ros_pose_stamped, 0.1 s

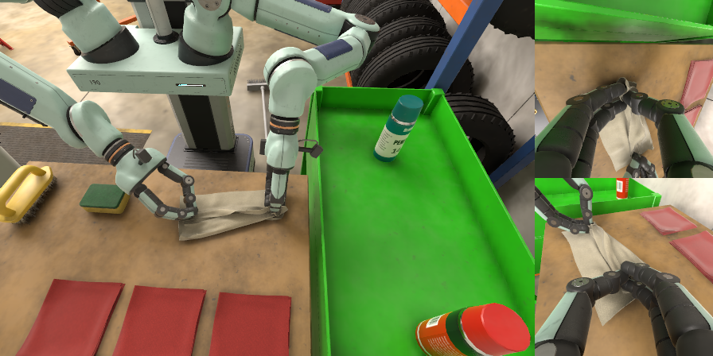R 588 221 832, 34 74 -57, 91 -42 0, 0, tips 0 -3 174, 15 4 177, -15 3 176. L 555 417 825, 44 -7 -90, 90 4 43, 0, tips 0 10 176, 15 -7 178, -15 -6 178. Camera 872 433 1345, -60 -6 -80, -8 100 -2
right_pose: {position: {x: 0.5885, y: 0.2205, z: 0.8315}, orientation: {x: -0.748, y: -0.476, z: -0.388, w: 0.249}}
right_gripper: {position: 0.0000}
right_thumb: {thumb_x: 0.0000, thumb_y: -0.0031, thumb_z: 0.1735}
right_index: {index_x: 0.0152, index_y: 0.0038, index_z: 0.1765}
right_middle: {middle_x: -0.0152, middle_y: 0.0035, middle_z: 0.1764}
left_pose: {position: {x: 0.5546, y: 0.4169, z: 0.8250}, orientation: {x: 0.679, y: 0.699, z: 0.131, w: 0.185}}
left_gripper: {position: 0.0000}
left_thumb: {thumb_x: 0.0000, thumb_y: 0.0097, thumb_z: 0.1761}
left_index: {index_x: 0.0152, index_y: -0.0068, index_z: 0.1775}
left_middle: {middle_x: -0.0152, middle_y: -0.0056, middle_z: 0.1777}

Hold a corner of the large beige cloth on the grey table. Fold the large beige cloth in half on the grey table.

right_pose: {position: {x: 0.5805, y: 0.2209, z: 0.8433}, orientation: {x: -0.748, y: -0.477, z: -0.388, w: 0.249}}
right_thumb: {thumb_x: 0.0000, thumb_y: 0.0178, thumb_z: 0.1614}
right_index: {index_x: 0.0152, index_y: -0.0147, index_z: 0.1665}
right_middle: {middle_x: -0.0152, middle_y: -0.0148, middle_z: 0.1665}
left_pose: {position: {x: 0.5547, y: 0.4175, z: 0.8235}, orientation: {x: 0.678, y: 0.699, z: 0.130, w: 0.185}}
left_thumb: {thumb_x: 0.0000, thumb_y: -0.0183, thumb_z: 0.1597}
left_index: {index_x: 0.0152, index_y: 0.0144, index_z: 0.1664}
left_middle: {middle_x: -0.0152, middle_y: 0.0164, middle_z: 0.1662}
